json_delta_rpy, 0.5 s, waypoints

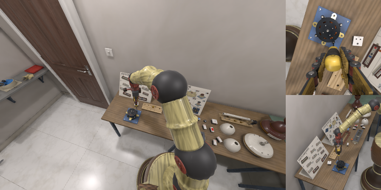R 578 300 235, -1 1 -100, 98 21 0, 31. Base. Camera 55 201 958, 64 4 -77, 7 -100 0

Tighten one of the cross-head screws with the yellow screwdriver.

{"arm": {"position": {"x": 1.9, "y": 2.1, "z": 0.0}, "rotation": {"roll": -0.5, "pitch": -0.3, "yaw": -59.0}, "grip": 0.16}, "base": {"forward": 0.2, "left": -0.5, "turn_left": 0.0}}
